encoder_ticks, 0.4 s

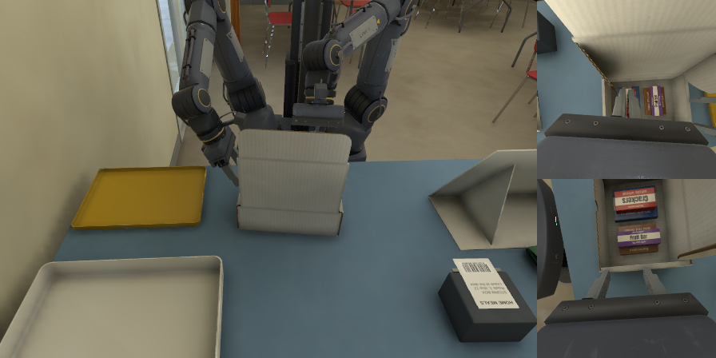R joints -14 19 -18 99 15 64 -101, 444 -159 91, -1 46 -89, 100 2 0, 60. L joints -53 23 -20 91 -30 56 37, 496 30 194, 49 1 -87, -11 -99 -7, 3. Torso joints 352. Base. Camera 1157 -13 665, -77 -8 -63, -11 99 1
1885,2270,1843,3170,2216,2780,904,60,1447,2313,1821,3084,1707,2689,2471,3,352,0,0,2048

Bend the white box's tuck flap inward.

1880,2278,1840,3186,2203,2755,909,60,1431,2287,1915,3012,1677,2830,2090,70,351,0,0,2048
